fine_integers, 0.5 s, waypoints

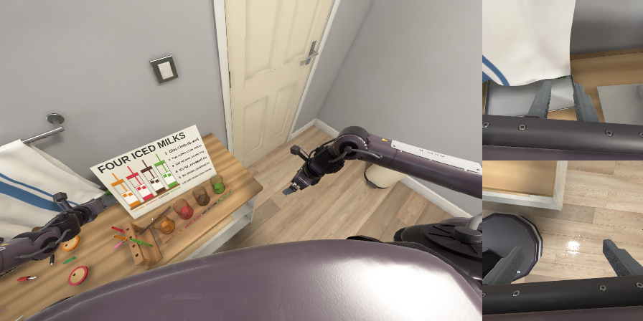R 388 -275 166, 20 16 -97, 64 -77 0, 110. L 492 547 82, 74 19 -65, 25 -97 0, 30. Base. Camera 125 -12 746, 57 -10 -82, -18 -98 0
38762,-27492,16596,-28501,-10374,-3709,11000,49184,54741,8189,-27368,-3437,-12703,3038,0,0,0

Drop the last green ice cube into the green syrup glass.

38772,-27479,16596,-28495,-10370,-3713,11000,52336,55691,5083,-27448,-3226,-12821,3438,-14,22,1
